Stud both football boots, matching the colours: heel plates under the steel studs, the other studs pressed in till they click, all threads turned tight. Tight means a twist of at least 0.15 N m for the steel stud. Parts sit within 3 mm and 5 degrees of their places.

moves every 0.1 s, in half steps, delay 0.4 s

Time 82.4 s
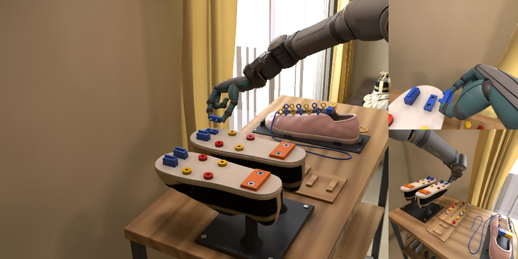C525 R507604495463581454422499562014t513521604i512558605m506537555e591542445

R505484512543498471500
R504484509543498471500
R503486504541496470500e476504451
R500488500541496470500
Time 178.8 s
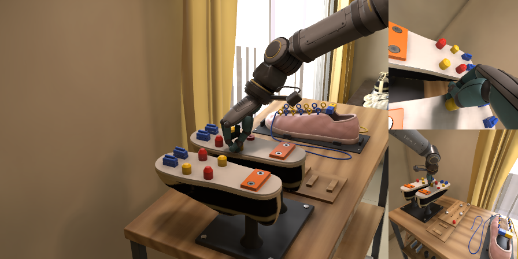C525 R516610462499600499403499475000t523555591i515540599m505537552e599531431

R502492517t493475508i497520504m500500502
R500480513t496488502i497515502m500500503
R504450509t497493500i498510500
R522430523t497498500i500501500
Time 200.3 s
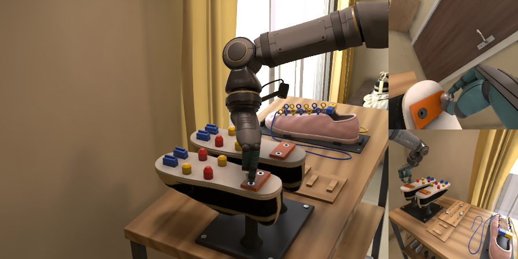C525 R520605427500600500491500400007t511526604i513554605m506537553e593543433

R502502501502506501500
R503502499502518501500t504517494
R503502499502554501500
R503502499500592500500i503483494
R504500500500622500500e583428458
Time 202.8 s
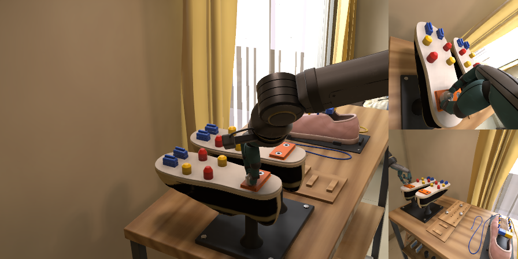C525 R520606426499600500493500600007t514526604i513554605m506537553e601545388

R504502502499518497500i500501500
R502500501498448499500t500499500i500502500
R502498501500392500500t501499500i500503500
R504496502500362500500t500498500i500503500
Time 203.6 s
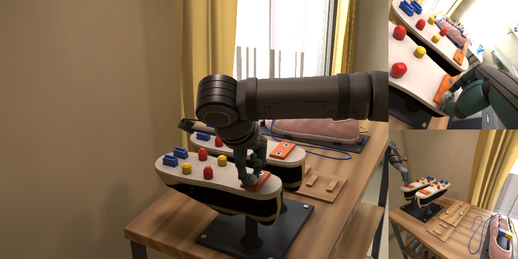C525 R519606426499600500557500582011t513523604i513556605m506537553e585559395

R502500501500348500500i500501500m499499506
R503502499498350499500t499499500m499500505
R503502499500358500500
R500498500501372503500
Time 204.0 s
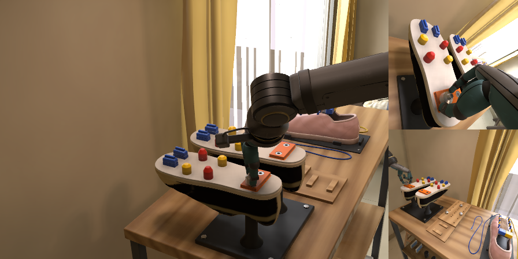C525 R520606426500600500481500598014t513521604i513558605m506537555e603543388

R501492503500384504500
R500490504501392503500
R500492504499392502500
R496492503499388502500
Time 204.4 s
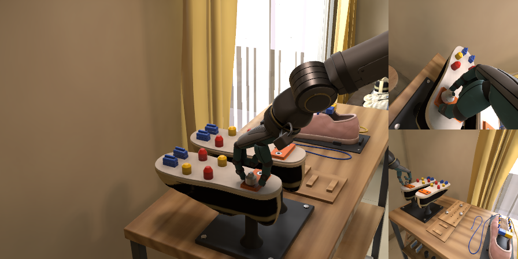C525 R520607426502600499416502554016t513519604i513559605m505536561e614529404

R496494500496376503500
R496494500496364503500
R497496501495354502500e415552550
R499498502497350501500
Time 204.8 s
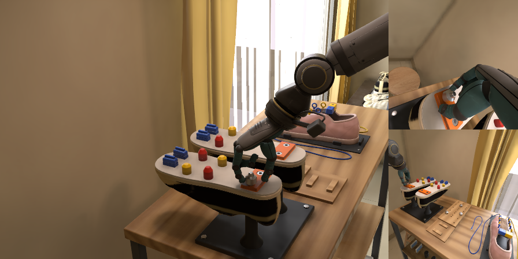C525 R521606426502600501400502496016t513519604i513560605m505537562e616526418

R499500502497348501500
R501500503498350499500t500502500i500498500
R501500503498350499500t500504500i500496500
R502500505499358497500
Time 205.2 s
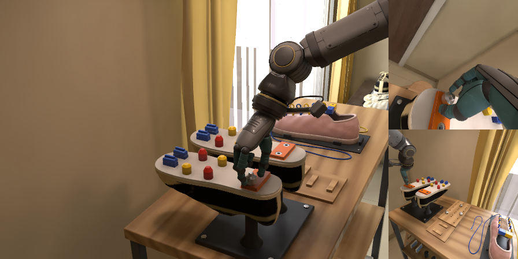C525 R520606426500600502426501433016t513519604i513560605m505537562e608530426

R503498504498396499500t500504500i500496500
R503498504498440499500t500499500i500496500
Ri500496500
Ri500495500
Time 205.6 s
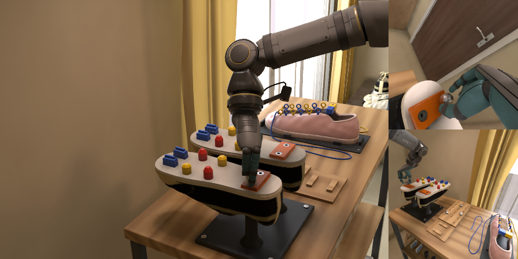C525 R520605426499600501498501400014t513521604i513559605m505537562e591544432

Rt500504499i500496499
Rt501512497i501490496m500500498
Rt502519495i503484494m500500497
R502498501500508500500i503483494
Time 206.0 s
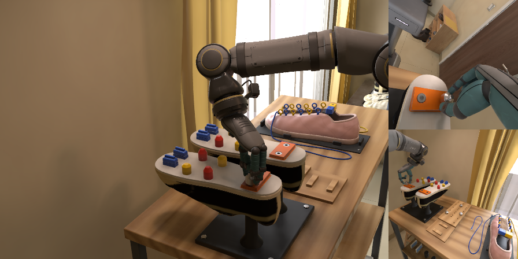C525 R520606426500600500543500410011t513522604i513555606m505537562e582557433

R502498501502522501500t501517495m500500497
R502498501500544500500i502483493
R502498501500568500500m500500497
R502498501500594500500t502517494e565412489
R502498501500620500500
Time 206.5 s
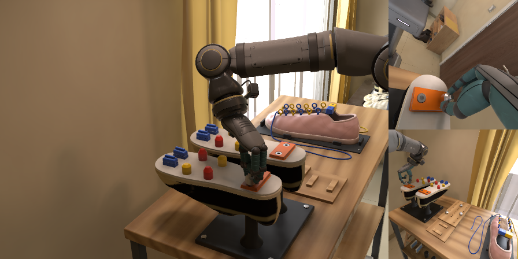C525 R520606426500600500543500410007t513525604i514553605m505537560e582557433

R501498503500638500500t503518494i501484494m500500498
R501498503500648500500
R501498503500650500500
R503498504500652500500m500500498
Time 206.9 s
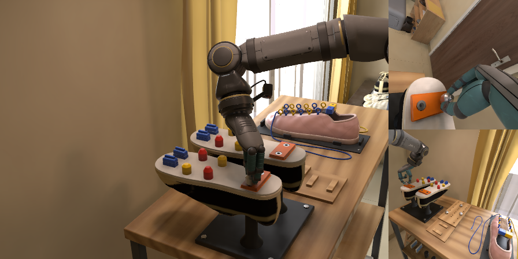C525 R520606426500600500514500401008t512524604i514552605m505537557e588548433

R503500504501644503500
R504500505501632503500
R504500505501618503500
R503498504501608503500t503515495m500501499
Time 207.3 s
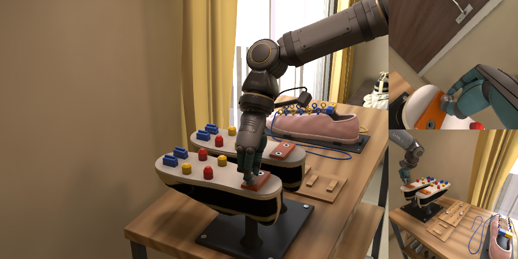C525 R520606426501600501442501419008t512524604i513552605m505537555e603533428

R501500503499602502500
R501500503500600500500
R501498503502590501500
R501498503504576500500e488516428
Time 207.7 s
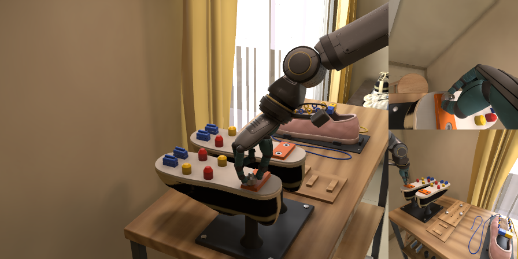C525 R520606426501600500402501480006t513527603i512555605m505537553e615527420

R503498504504564500500t501513496
R503498504504556500500
R503498504503552499500
R503498504503550499500i504480493
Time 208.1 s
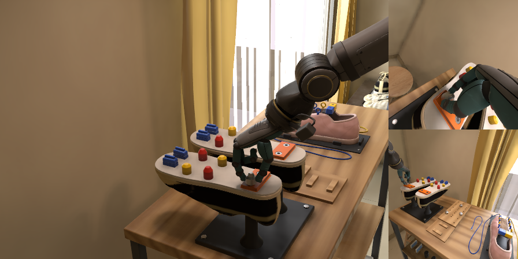C525 R520606426500600498406501533007t514527603i512555605m505538552e616527412

R503498504503550499500
R504498502503550499500
R504498502503552499500
R502498501501550498500
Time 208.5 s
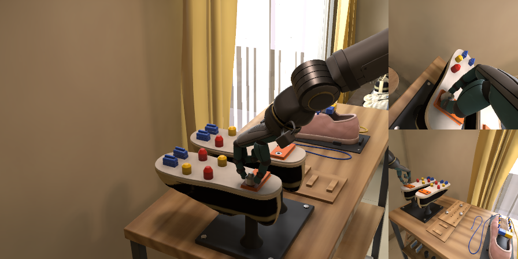C525 R520606426499600499422500562007t514527604i512555605m505538552e615529403

R502498501501550498500
R502498501502550496500
R504498502502570496500
R504498502501600498500
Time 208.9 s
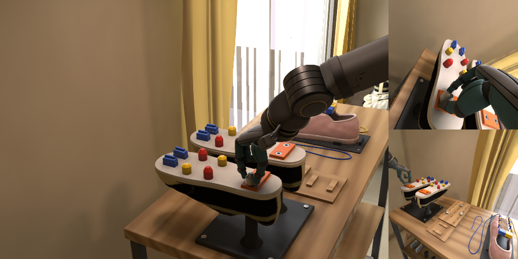C525 R520606426499600499441500581007t514526604i516554606m505538552e611533396

R504500502501628498500
R502500501501642498500t502516494
R504500500501620498500
R504500500501576498500
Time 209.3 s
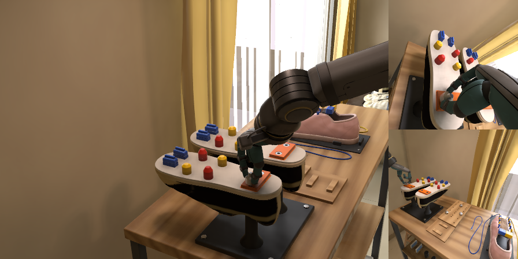C525 R520606426499600499466500594007t514526604i516554606m505538552e607538392

R504500500501536498500
hold
hold
hold
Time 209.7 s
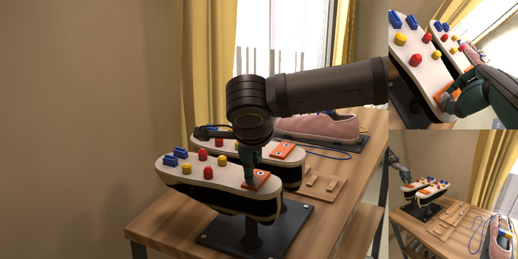C525 R519606426499600500535500594008t513525604i516553605m505538552e591553391

R502498501500500500500
hold
hold
hold
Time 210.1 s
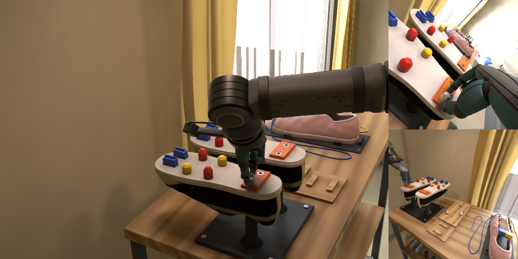C525 R520606426500600501550499587008t514525604i516553605m505538552e587556394

R502498501500500500500
Rt503517494i500483493
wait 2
R502498501500504500500t502515495i501484494
R504498500498500499500t500507498i500493498
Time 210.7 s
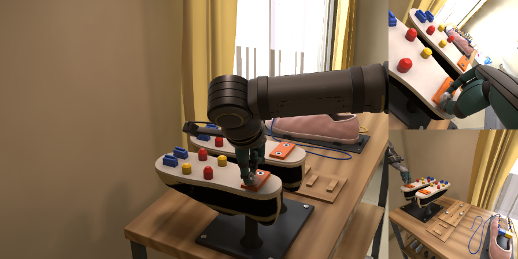C525 R520606426500600501550499586008t514525604i516553605m505538552e587557394

R502498501498462499500t499500500i501500500
R502498501498414499500t499499500i500501500
R502498501500374500500t499498500i500502500
R504498500500352500500t499498500i500502500
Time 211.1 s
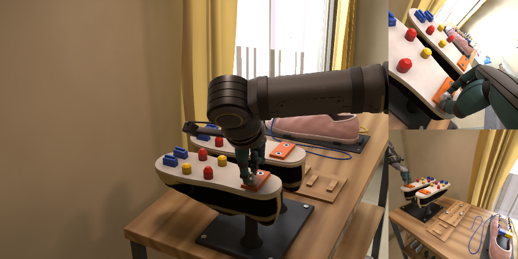C525 R520606426500600501551499586008t516525604i515553605m505538552e587557394

R504500500500346500500t500496500i501503500
R503502499500342500500t500497500
R503504499500344500500t499498500i499503500m500499504
R501504498500348500500t498499500i498502500m500498506
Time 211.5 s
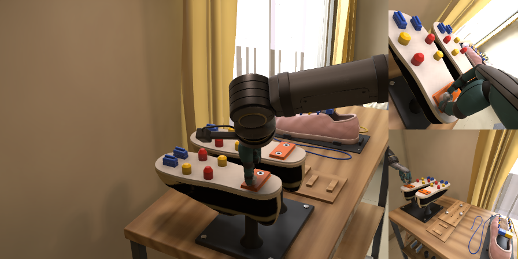C525 R520605426500600500512500599011t515523604i515555606m505538552e594550390

R503500499502362501500m500499507
R502496501501376503500m500500505
R501494503501390503500m500500504
R499494506499394502500i499500499m500500502
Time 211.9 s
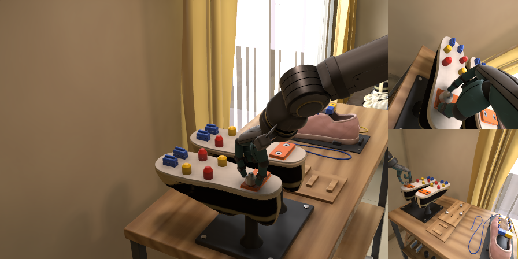C525 R520606426501600499434501575015t515520604i515558606m505537554e611533397

R497494505499396502500
R498494504499390502500
R497496501496378503500
R497496501497362501500i500499500
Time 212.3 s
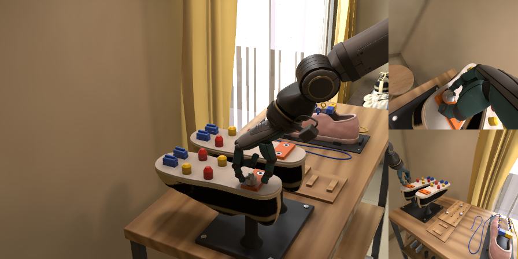C525 R520606426501600500401501517016t513519604i514560606m505536561e617526413

R497498501496352503500e414552551
R497498501497346501500
R499500502497344501500m500500501
R501500503498346499500t500502500i500498500
